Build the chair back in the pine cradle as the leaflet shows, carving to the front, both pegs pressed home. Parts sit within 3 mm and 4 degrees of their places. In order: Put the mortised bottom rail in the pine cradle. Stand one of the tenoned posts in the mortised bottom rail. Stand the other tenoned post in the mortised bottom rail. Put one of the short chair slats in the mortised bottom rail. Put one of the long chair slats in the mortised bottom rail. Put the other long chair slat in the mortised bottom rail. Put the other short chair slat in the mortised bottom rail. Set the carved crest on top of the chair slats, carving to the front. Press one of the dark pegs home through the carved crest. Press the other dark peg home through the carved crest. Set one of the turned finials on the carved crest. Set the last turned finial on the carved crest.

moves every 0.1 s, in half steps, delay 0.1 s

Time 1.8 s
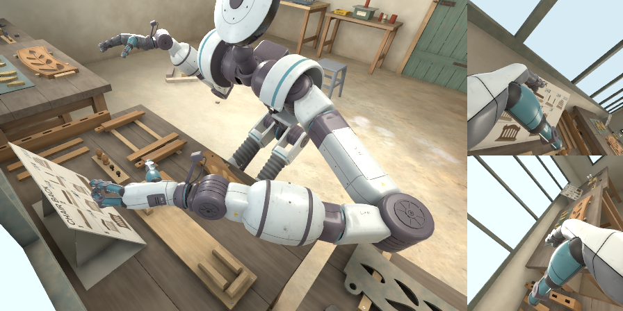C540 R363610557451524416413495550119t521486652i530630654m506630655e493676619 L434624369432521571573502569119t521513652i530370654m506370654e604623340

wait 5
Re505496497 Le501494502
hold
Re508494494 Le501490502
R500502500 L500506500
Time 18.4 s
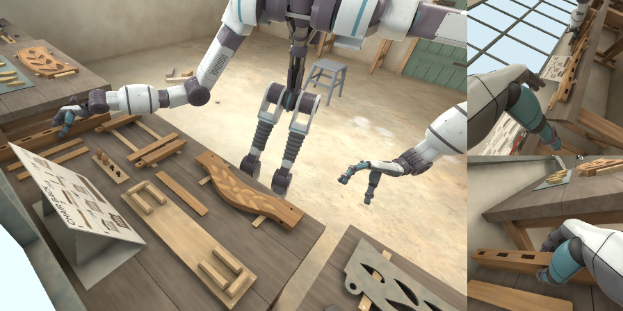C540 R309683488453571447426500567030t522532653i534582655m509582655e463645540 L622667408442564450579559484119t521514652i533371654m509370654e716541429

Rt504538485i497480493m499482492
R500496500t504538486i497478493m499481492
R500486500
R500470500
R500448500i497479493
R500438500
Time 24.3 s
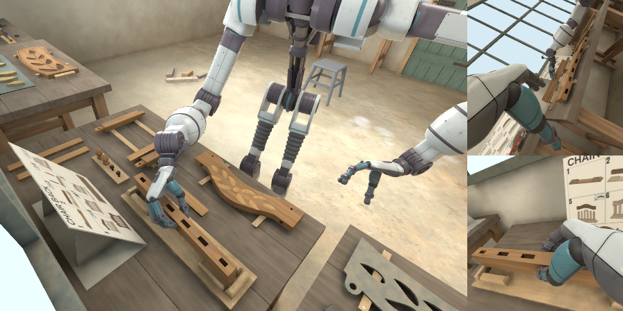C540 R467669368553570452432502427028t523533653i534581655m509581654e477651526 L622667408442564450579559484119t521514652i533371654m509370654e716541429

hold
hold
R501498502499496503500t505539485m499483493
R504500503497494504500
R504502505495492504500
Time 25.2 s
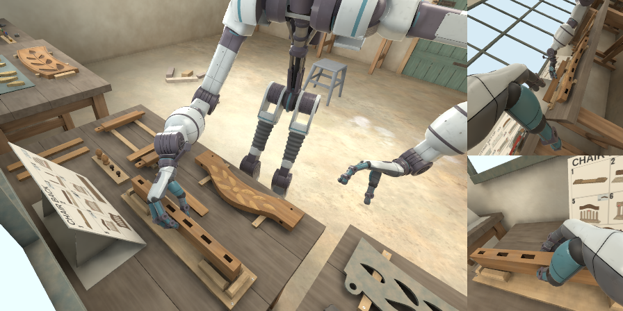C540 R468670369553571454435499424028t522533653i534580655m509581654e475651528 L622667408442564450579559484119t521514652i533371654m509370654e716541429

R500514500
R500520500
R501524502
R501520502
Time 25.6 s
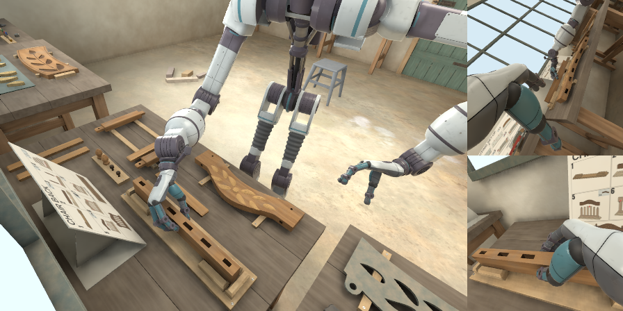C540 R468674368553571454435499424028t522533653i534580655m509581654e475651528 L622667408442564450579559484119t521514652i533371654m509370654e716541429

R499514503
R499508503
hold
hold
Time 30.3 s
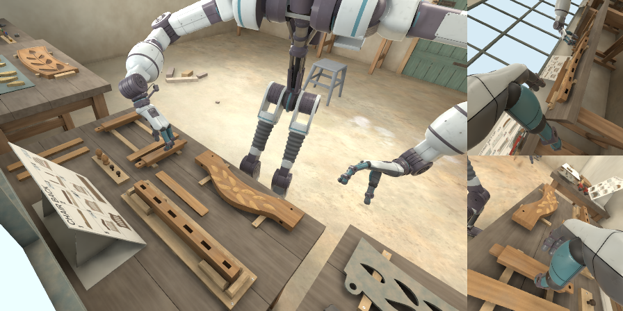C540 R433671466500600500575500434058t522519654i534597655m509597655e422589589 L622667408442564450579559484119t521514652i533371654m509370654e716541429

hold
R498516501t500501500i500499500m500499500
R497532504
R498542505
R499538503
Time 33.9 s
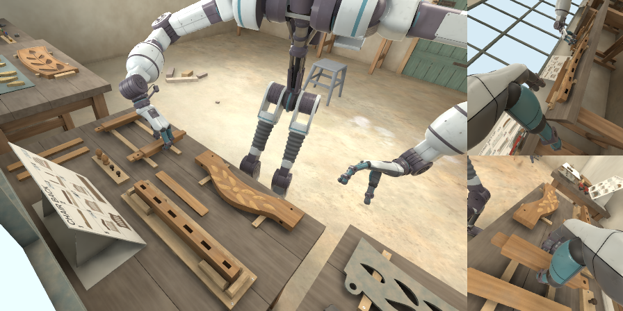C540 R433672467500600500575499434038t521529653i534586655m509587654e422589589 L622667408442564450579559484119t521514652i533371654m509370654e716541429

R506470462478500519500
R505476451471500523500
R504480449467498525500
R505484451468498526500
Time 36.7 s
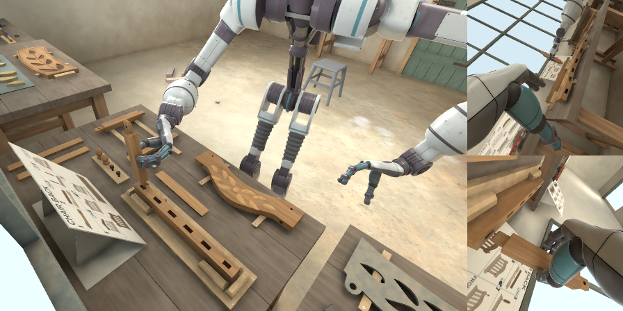C540 R431639404433501426574497433038t522529653i535586655m509587654e459636576 L622667408442564450579559484119t521514652i533371654m509370654e716541429

R500500500
hold
hold
R501508497501502502500
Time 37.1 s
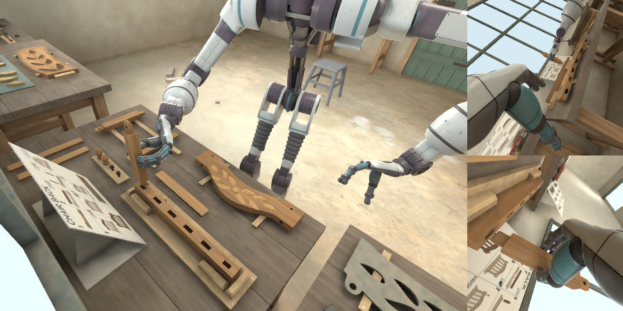C540 R431639404433501425574497433038t522529653i535586655m509587654e459636576 L622667408442564450579559484119t521514652i533371654m509370654e716541429

R501514493503504505500
R501518493
R498516496
R500518500t503540486
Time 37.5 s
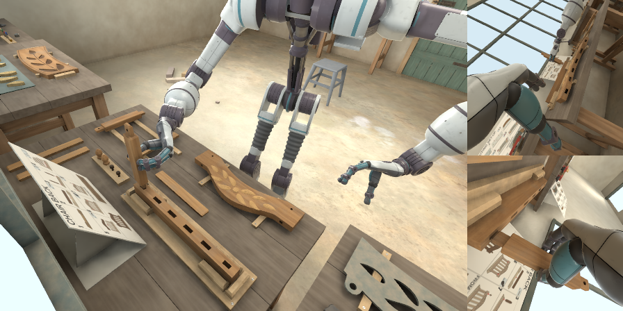C540 R431641403432500427573499432038t522529653i535586655m509587654e462638575 L622667408442564450579559484119t521514652i533371654m509370654e716541429

R501520502
R501524502
R498528501
R500526500
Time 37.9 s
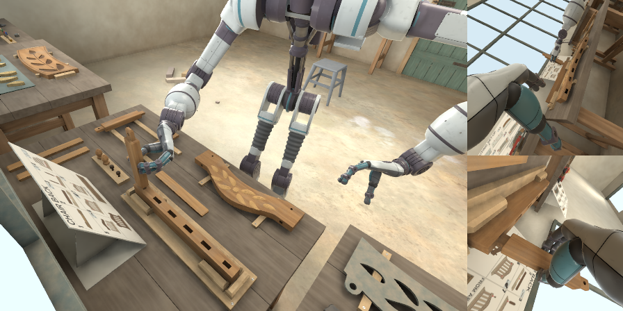C540 R431645403432500427573499432038t522529653i534586655m509587654e462638575 L622667408442564450579559484119t521514652i533371654m509370654e716541429

R500522500
hold
hold
hold
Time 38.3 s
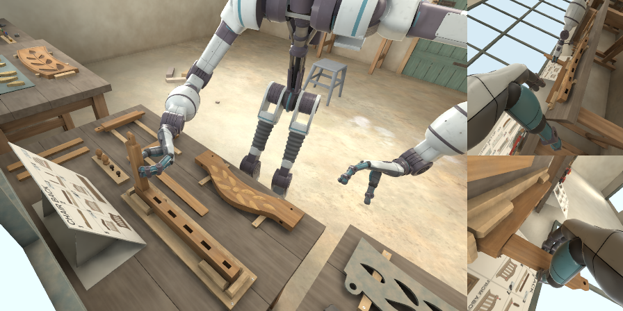C540 R431648403432500427573499432038t521529653i534586655m509587654e462639574 L622667408442564450579559484119t521514652i533371654m509370654e716541429

hold
Rt503531491i498483496m499486496
R498504501t501511498i499494499m500495499
R498502501t500499500i500501500m501500500
Rm500501500
R498500501i500501500
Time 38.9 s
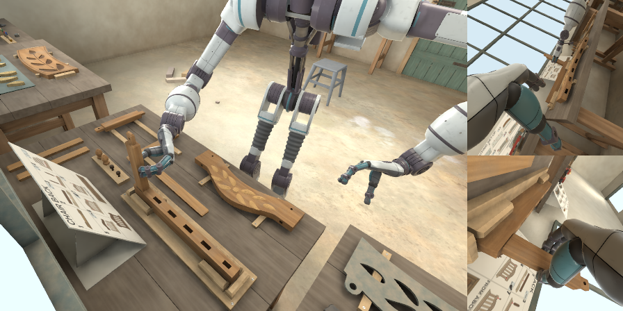C540 R431649403432500426574499432040t521527654i534587655m509588655e462639575 L622667408442564450579559484119t521514652i533371654m509370654e716541429

Rt501500500m500501500
Rt501498500i500502500m500503500
R501498502t501493499i500506499m500507499
R511496513t500491499i500510499m500510499
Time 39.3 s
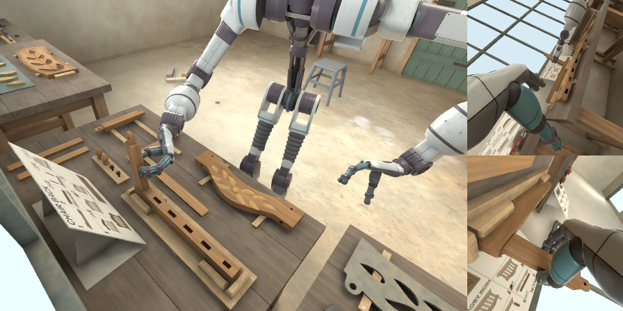C540 R431649404432500427573499432043t521526654i534589655m509590655e462639575 L622667408442564450579559484119t521514652i533371654m509370654e716541429

R522494527t500499500i500502500m500502500
R526492554505502497500t500500501i500501500m500502500
R519492575511504495500t500499500i500502500m500503500
R485500579522506490500t500495500i500506500m500506500
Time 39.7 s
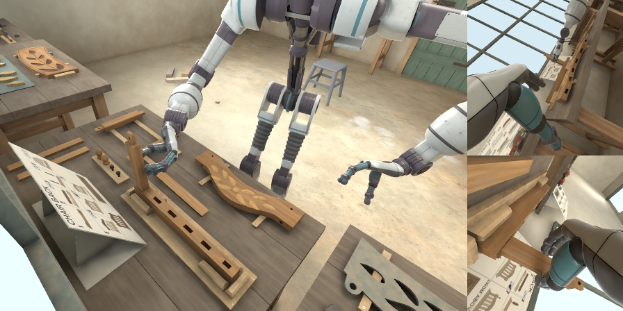C540 R434648409432502427573500432054t522521653i534594655m509596654e466638580 L622667408442564450579559484119t521514652i533371654m509370654e716541429

R450510571530508488500e472458552
R431512564535508485500m500501500e454450542
R436514569536510483500e451444541
R444506576536510483500e450436544
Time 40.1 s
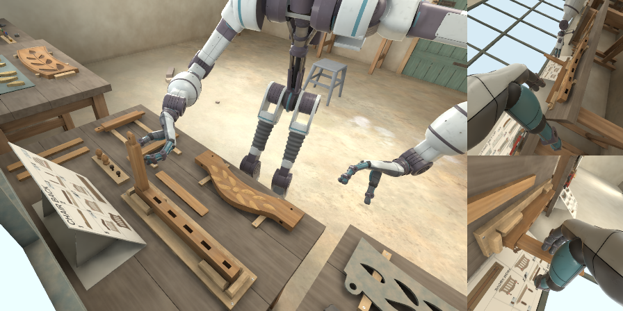C540 R427650424429520432570507429064t521517653i534600655m509601654e462630592 L622667408442564450579559484119t521514652i533371654m509370654e716541429

R452504583534510483500e448430545
R455502586534510483500e447422546
R456502588535510481500e443414543
R453500587534510479500e440404538
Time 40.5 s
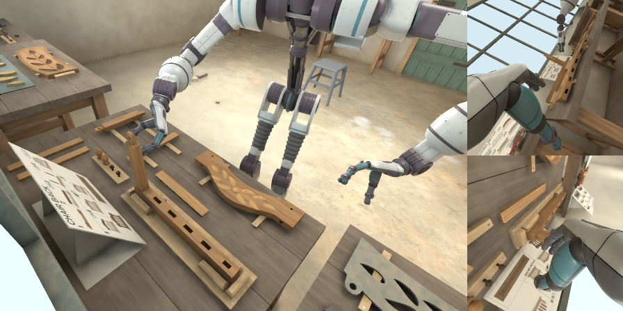C540 R417653441429543444567517428064t521516653i534600655m509601654e451616601 L622668408442564450579559484119t521514652i533371654m509370654e716541429

R453502587534510479500e438396532
R451502586534510479500e439390525
R448506585533508477500e443390519
R443508585533508475500e449396514
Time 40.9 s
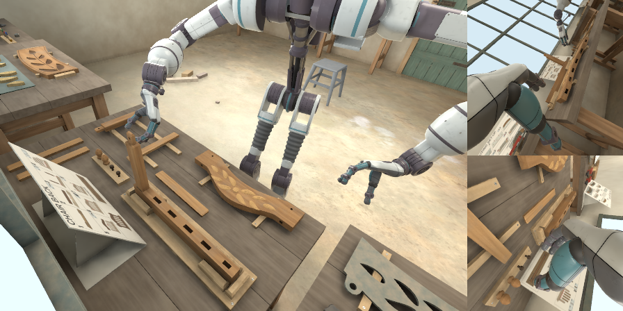C540 R408654460434564460566524429064t521516653i534600655m509601654e439595609 L622667408442564450579559484119t521514652i533371654m509370654e716541429

R440512587532508474500e457406507
R435512587531510472500e468426502
R431514587528508471500e478446500
R431520587527508469500e483466497
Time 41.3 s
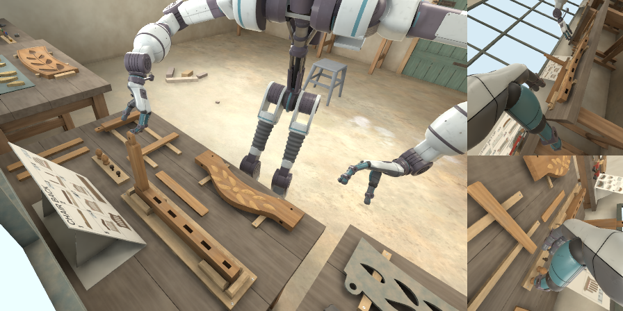C540 R397656478445581478567527431064t521516653i534600655m509601654e432577611 L622667408442564450579559484119t521514652i533371654m509370654e716541429

R429520588525506468500e483474493
R428520590521506465500e484480490
R427516593516504464500
R429510597513504463500
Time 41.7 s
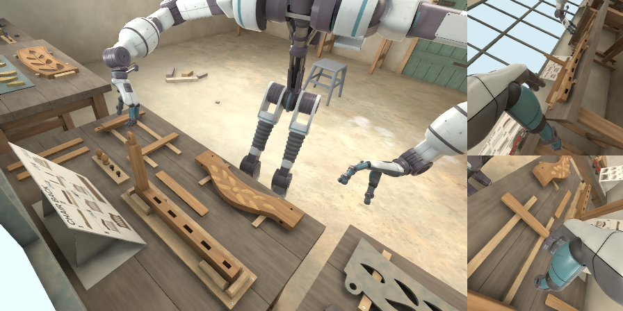C540 R385661496464593494571523433064t522516653i534600655m509601654e429572611 L622667408442564450579559484119t521514652i533371654m509370654e716541429

R432504598509502463500
R436504593505500464500
R443512585502500468500e474494470
R458530560503500479500e474494468
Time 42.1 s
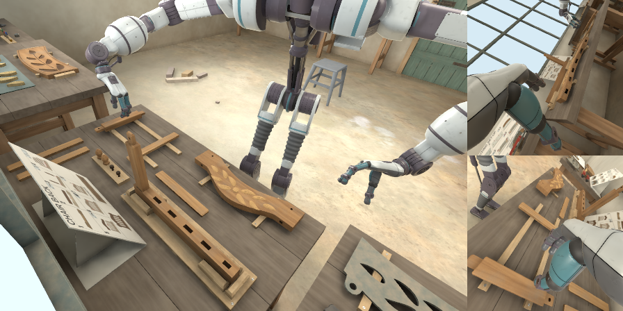C540 R373663516489599499574507434064t522516653i534600655m509601654e427572608 L622667408442564450579559484119t521514652i533371654m509370654e716541429

R475546535503502488500
R489546514
R494532505
R499514503
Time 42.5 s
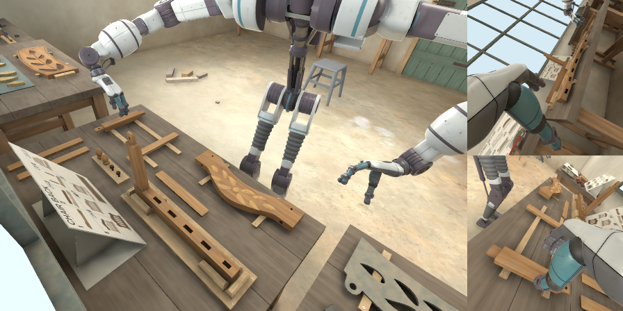C540 R368670524501600499575499433064t522516653i534600655m509601654e423573603 L622667408442564450579559484119t521514652i533371654m509370654e716541429

R501506502
hold
hold
hold
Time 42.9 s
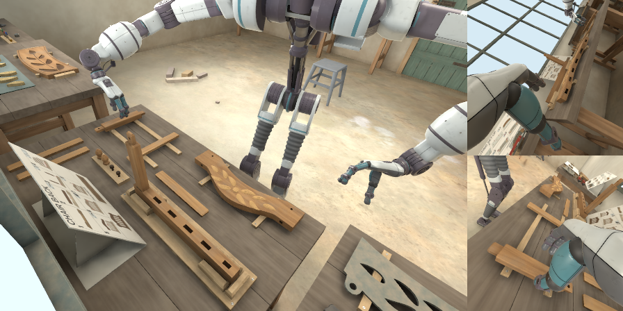C540 R368672524500600500575500433064t521516653i534600655m509601654e423574602 L622667408442564450579559484119t521514652i533371654m509370654e716541429

R502516504
R503530510
R503540510
R499538507
R499538503
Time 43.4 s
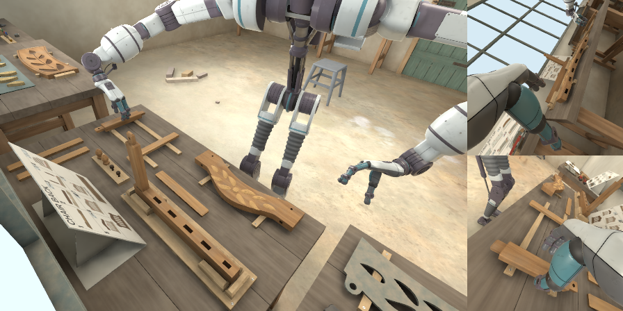C540 R368677526500600500575500433064t521516653i534600655m509601654e424577602 L622667408442564450579559484119t521514652i533371654m509370654e716541429

R501538502
R500530500e499516489
R500524500
hold
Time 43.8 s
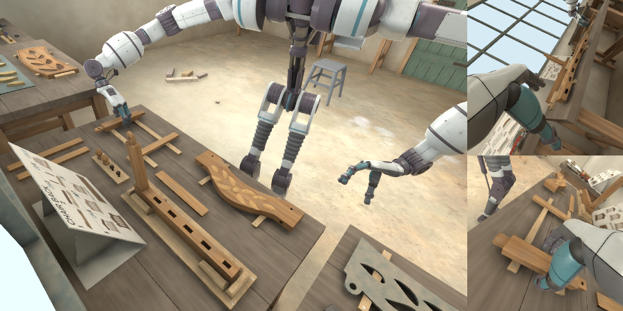C540 R368684526501600500575499433064t522516653i534600655m509601654e425582599 L622667408442564450579559484119t521514652i533371654m509370654e716541429

R501506502
hold
Rt500502500i500498500m500499500
Rt500506500i500495500m500495500
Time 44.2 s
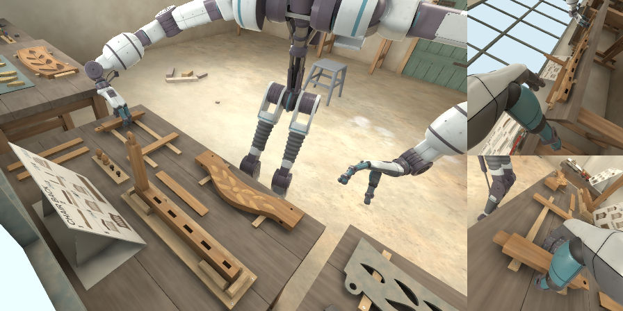C540 R368686526500600500575500433064t521516653i534600655m509601654e425583599 L622667408442564450579559484119t521514652i533371654m509370654e716541429

hold
Ri500495500m500496500
Rt500504500i500495500m500496500
Ri500495500m500496500
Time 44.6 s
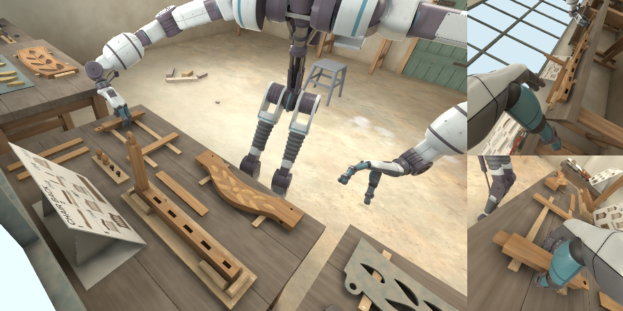C540 R368686526500600500575500433053t522522653i534595655m509596654e425583599 L622667408442564450579559484119t521514652i533371654m509370654e716541429

Rt500503500i500495500m500496500
Rt500504500i500495500m500496500
Rt500504500i500495500m500496501
Rt500504500i499500500m500496501
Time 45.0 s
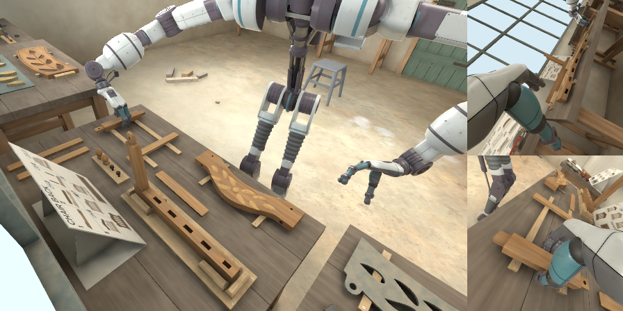C540 R368686526500600500575500433044t522526653i534589655m509591654e425583599 L622667408442564450579559484119t521514652i533371654m509370654e716541429

Rt500499500m500495500
Rt500506499i499496499m500497499
Rt501521495i499488497m499490496
Rt503536489i499481495m499485494
R500498500t504539487i498480495m499482493
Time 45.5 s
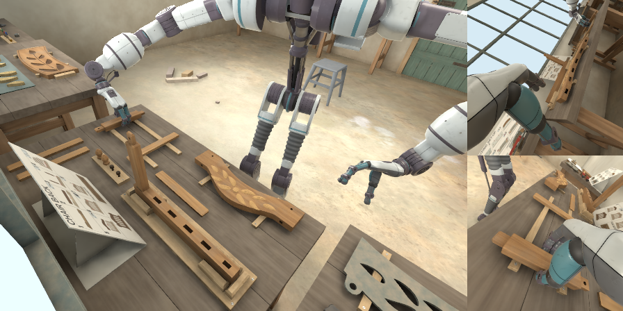C540 R368686526500600500575500433040t522527653i533587654m509588654e425583599 L622667408442564450579559484119t521514652i533371654m509370654e716541429

R500486500t504539487
R499470498
R499452498
R501444497m499482493
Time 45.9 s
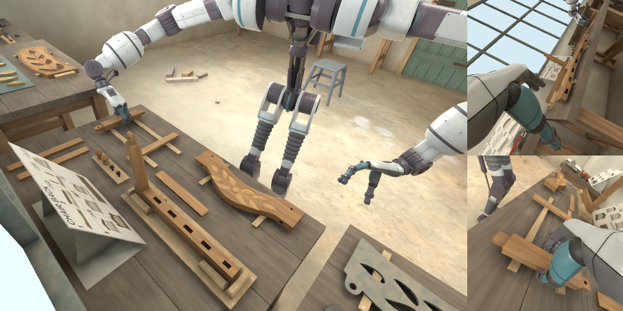C540 R368683526500600500575500433038t522529653i533587654m509587654e425581600 L622667408442564450579559484119t521514652i533371654m509370654e716541429

R502448499e493462512
R502464499e495472509
R500482500
hold
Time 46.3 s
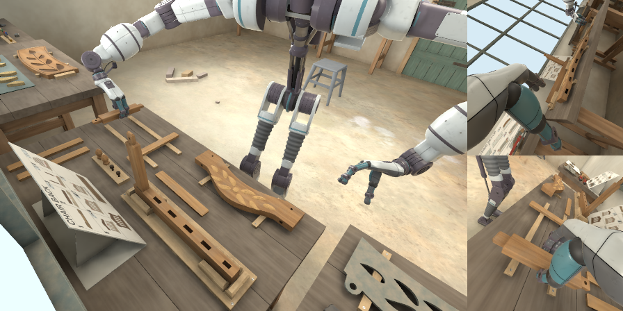C540 R368674526500600500575500433038t522529653i533587654m509587654e424574603 L622667408442564450579559484119t521514652i533371654m509370654e716541429

hold
hold
R500498500
R501488497
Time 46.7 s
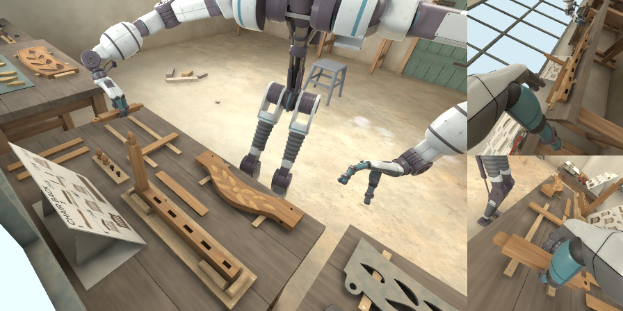C540 R368673526500600500575500433038t522529653i533587654m509587654e424574603 L622667408442564450579559484119t521514652i533371654m509370654e716541429

R504472494
R520458477496500502500
R544456454494500505500e516488528
R570464433491498509500e525500533
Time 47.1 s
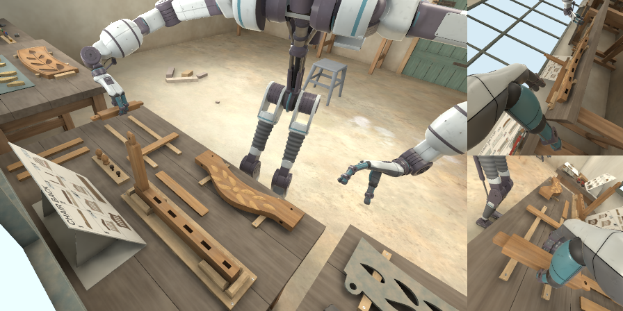C540 R370668523499600498574500433038t522529653i533587654m509587654e424572605 L622667408442564450579559484119t521514652i533371654m509370654e716541429

R582474421489498510500e527512529
R586482416486500509500e527520525
R586486416485500510500e526522521
R587486418486500511500e522518518
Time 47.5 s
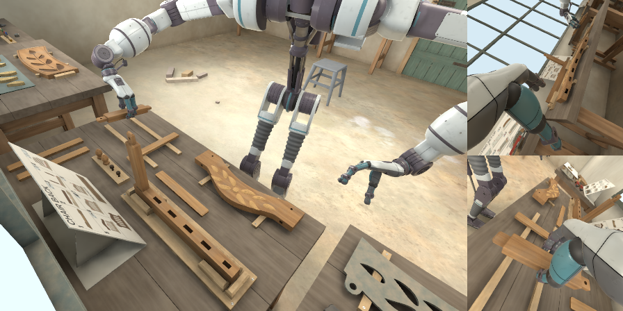C540 R386663507492599492575500433038t522529653i533587654m509587654e429573610 L622667408442564450579559484119t521514652i533371654m509370654e716541429

R588484420484500512500e518516514
R590482419484500512500
R590482419483500511500
R587480418483500511500
